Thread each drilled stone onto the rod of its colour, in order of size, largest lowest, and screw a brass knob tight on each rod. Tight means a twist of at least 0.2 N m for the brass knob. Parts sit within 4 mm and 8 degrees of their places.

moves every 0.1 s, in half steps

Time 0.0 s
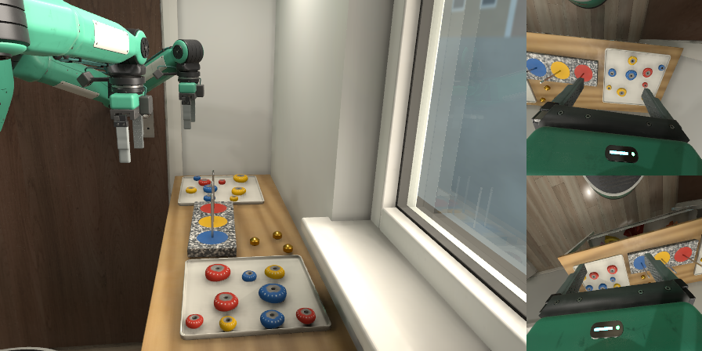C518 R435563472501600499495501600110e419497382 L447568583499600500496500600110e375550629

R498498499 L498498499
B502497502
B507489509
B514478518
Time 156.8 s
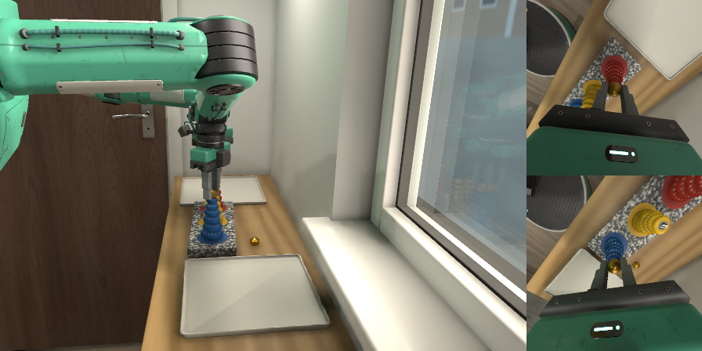C518 R473597502500600501554499584024e487509416 L468597553500600500586500551025e385541594

R503496493497624501500e498490504 L500496496501622498500
R501496492497624501500 L500496496501622498500
R501496492497624501500 L500496496501622498500
R501496492497624501500 L500496496501622498500e505482502
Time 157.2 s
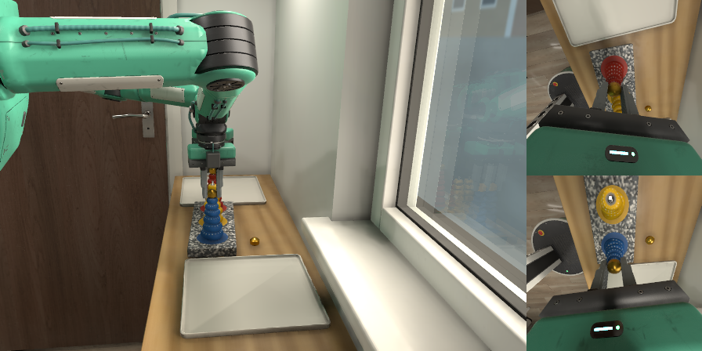C518 R474597503500600501598500522024e487508416 L468597553500600500597500475025e385539594

R500496491497624501500 L500496496501622498500
R500496491498624504500 L500496496500620500500
R500496491498624504500e498492504 L500496496500620500500
R497496492499616502500 L500494496501614498500
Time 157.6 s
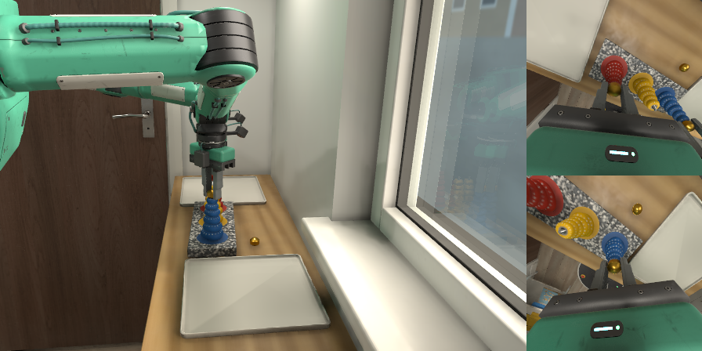C518 R474597503500600501571500430024e487506417 L468598553499600500532500405025e386535595

R497496492499574502500 L500494496501574498500
R497496492499530502500
hold
hold
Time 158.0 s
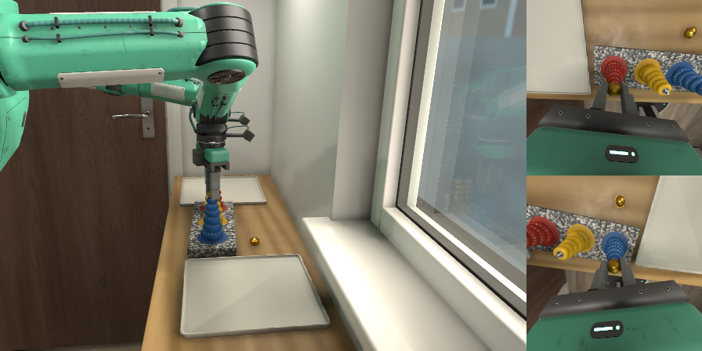C518 R474597502500600501545501410024e487505417 L468598553500600500500500400025e386535595

R499496493500452500511 L500494496500450500511
R499496493500402500500 L500494496500402500500e503506497
R501496494500380500500 L500496496500380500500
R499498497500378500500 L499498497500378500500
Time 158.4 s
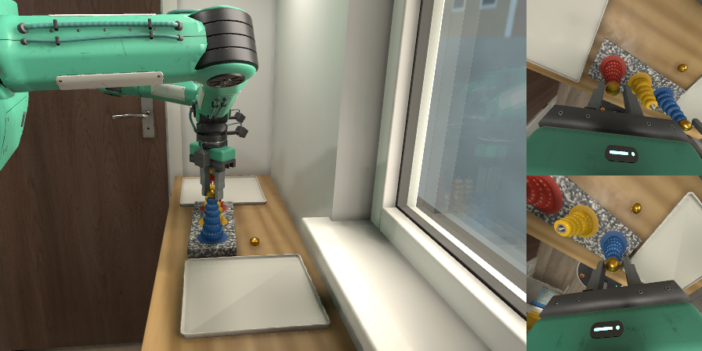C518 R474596502500600501579500439035e487507416 L468597552500600500543500410036e386536595

R500500500500378500500 L498500499500378500500
R498498499501380498500e500504500 L497500501500378500500
R499498497501378498500 L498498499500378500500
R499498497502378501500 L499496497500378500500e504508495
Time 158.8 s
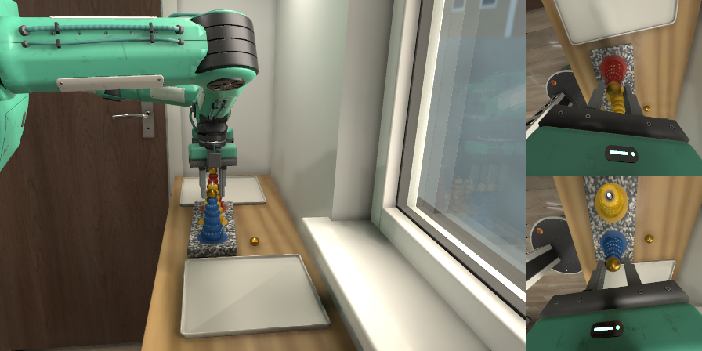C518 R474596502500600500594500534035e487508416 L468597553500600500599500488036e385539594

R497498497502378501500 L500498496500378500500
R500498496501378498500 L499498497500378500500
R499498497501378498500 L499498497500378500500
R498498499500380500500 L498498499500378500500
